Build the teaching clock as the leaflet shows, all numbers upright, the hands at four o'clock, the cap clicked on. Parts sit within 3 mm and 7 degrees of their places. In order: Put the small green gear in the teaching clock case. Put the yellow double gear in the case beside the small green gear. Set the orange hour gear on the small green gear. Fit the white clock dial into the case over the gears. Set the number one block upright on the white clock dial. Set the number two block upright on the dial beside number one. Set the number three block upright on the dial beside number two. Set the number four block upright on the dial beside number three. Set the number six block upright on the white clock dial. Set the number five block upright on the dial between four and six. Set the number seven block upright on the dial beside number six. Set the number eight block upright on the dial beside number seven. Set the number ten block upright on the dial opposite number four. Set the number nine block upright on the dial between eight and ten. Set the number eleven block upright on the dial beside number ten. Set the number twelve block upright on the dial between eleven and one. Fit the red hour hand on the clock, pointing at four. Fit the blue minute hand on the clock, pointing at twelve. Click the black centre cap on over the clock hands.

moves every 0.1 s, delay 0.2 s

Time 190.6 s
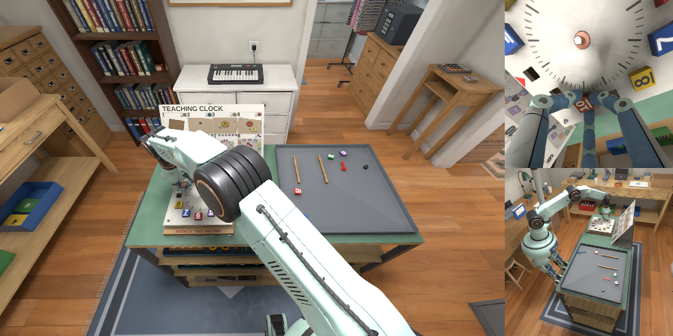C550 R432662359500600507414504448019t500480646i507505646m479513646e491569299 E500550

Rt500496500i513507501m496501500
Rt500499500i512506501m501499500
R500499500t500499500i510505501m502498500
R500492500i509505501
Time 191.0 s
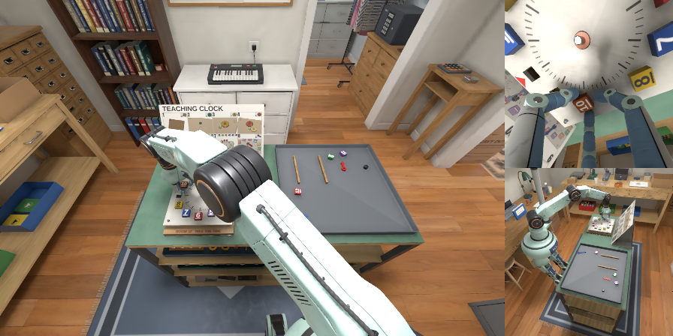C550 R432662359500600507414504448035t500473646i517510645m474516646e491569299 E500550

R503484501500501500500i507504501
R519481506500508501500i501500501
R537483512500516501500i498499500
R551489517500522502500i497498500
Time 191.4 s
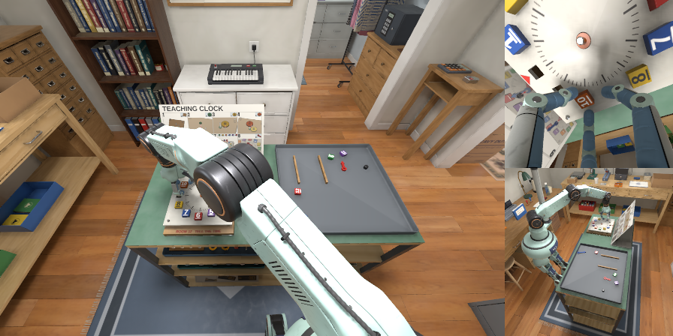C550 R432658360500600508414504449041t500473646i527515646m476514646e492567298 E500550

R558496518500526502500
R561500519499527502500i498499500
R561500520499527501500
R561500520500527501500
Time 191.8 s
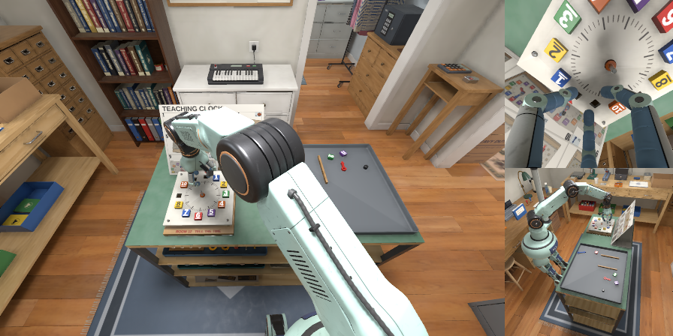C550 R452654366499600508403501478040t500473646i525514646m476514646e503555300 E500550

R560500519500527501500
R561500519500527501500
R561500519500527501500
R560501519500526501500
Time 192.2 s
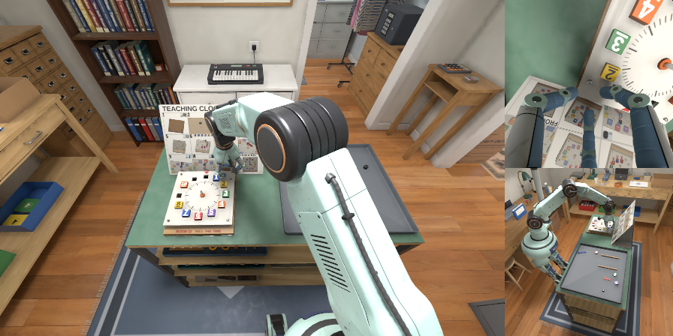C550 R479654375500600507402498518039t500473646i524514647m476514646e517548304 E500550

R561500520500527501500
R561500519500527502500
R559500519500526501500
R559500519500526501500
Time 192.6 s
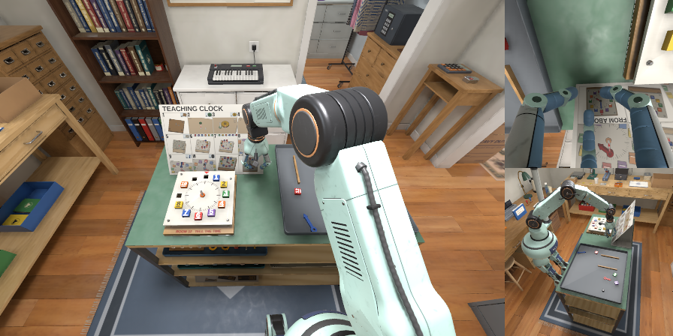C550 R506654384500600507418496557039t500473646i524514647m476514646e530547308 E500550

R561500520500527501500
R561500519501527501500
R562500519501527501500
R559500519501526501500
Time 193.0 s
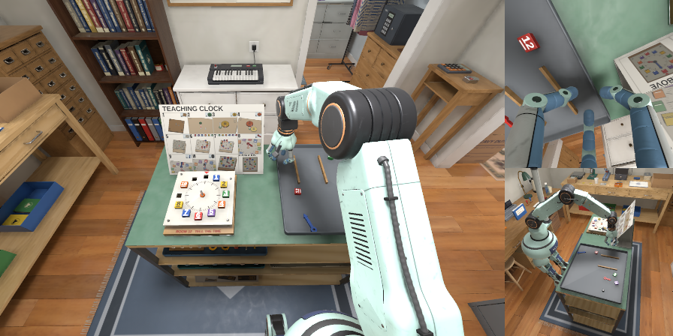C550 R532654392500600506446495584039t500473646i524514647m476514646e542549312 E500550

R559500519500526501500
R561500519500527501500
R561501519501527501500
R559502519501526501500
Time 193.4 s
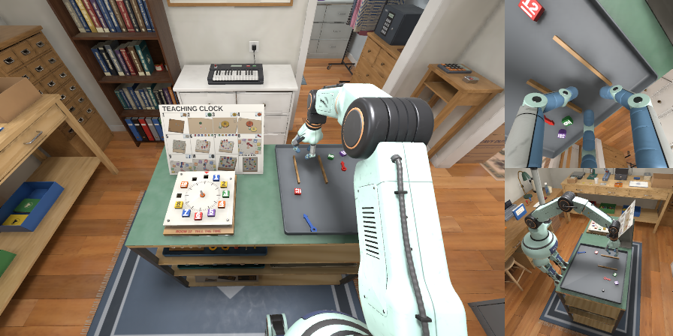C550 R555654400501600507480493598039t500473646i524514647m476514646e555556317 E500550

R557505518501525501500
R543517514501519501500
R528527509501513500500
R512525504
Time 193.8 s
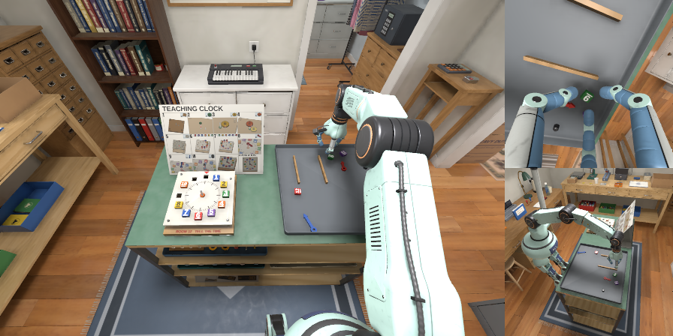C550 R581654408501600506520494598039t500473646i524514647m476514646e568570322 E500550

R503517502
R500508501500500500500
R500503500
hold
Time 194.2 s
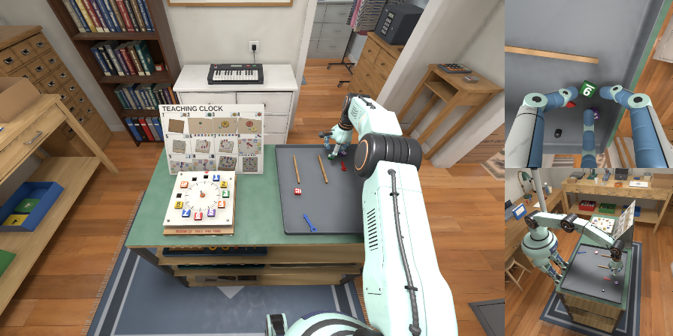C550 R592664412502600507536493593039t500473646i524514647m476514646e572582325 E500550

hold
R499507500500499500500
R499515500
R500517500500499500500
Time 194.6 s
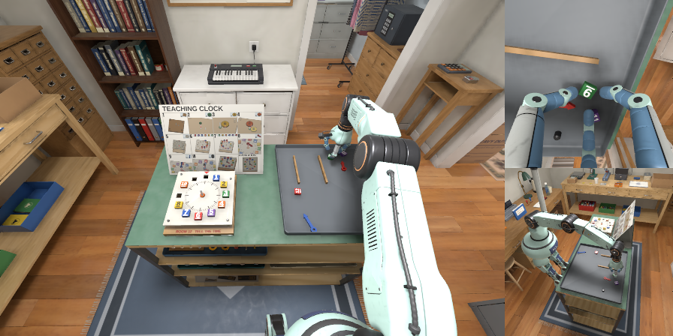C550 R592665412501600506536493593039t500473646i524514647m476514646e572582325 E500550

R500512500
R500507500
hold
R500500500
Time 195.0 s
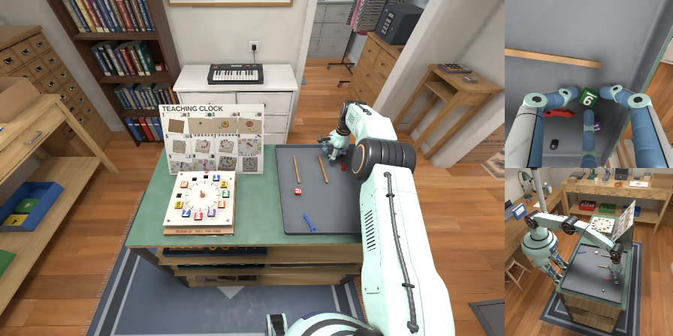C550 R592671412501600506535494594039t500473646i524514647m476514646e572586326 E500550

Rt500504500i496498500m504498500
hold
Rt500504500i496498500
Rt500504500i496497500m504498500
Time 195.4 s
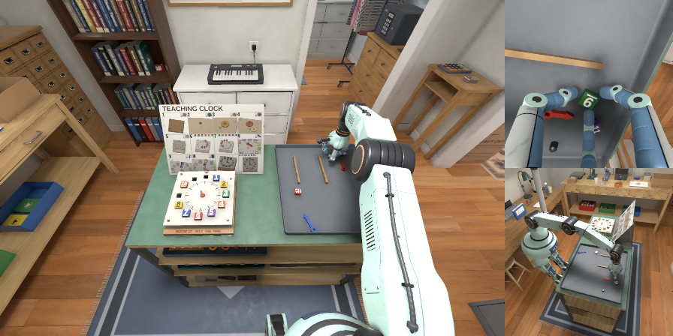C550 R592672412501600507535493594038t500473646i523513647m477513646e572586326 E500550

Rt500504500i496497500m504498500
Rt500504500i499500500m499500500
Rt500504501i500501500m499501500
Rt500501500i496498499m503498499
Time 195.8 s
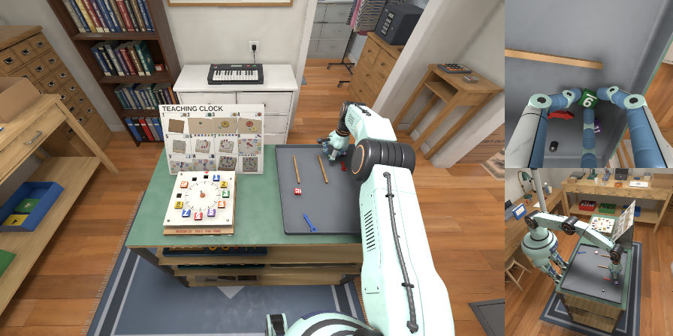C550 R592672412501600507535493594029t500479646i520511647m480511647e572586326 E500550

Rt500503498i491495496m509495497
Rt500505496i487492494m513493494
Rt500507496m513494494
Ri488495495
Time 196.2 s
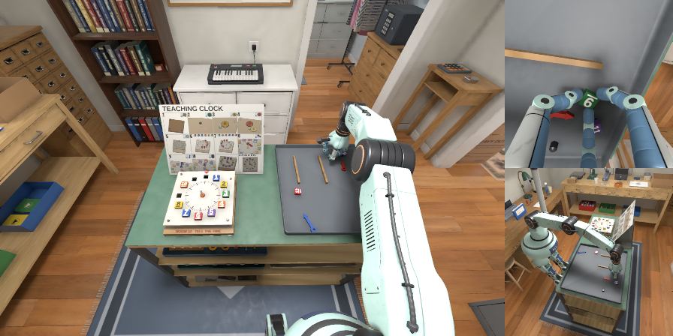C550 R592672412501600507535493594026t500481647i519510647m480511647e572586326 E500550

Rm512496496
hold
Rt500506498
R500499500
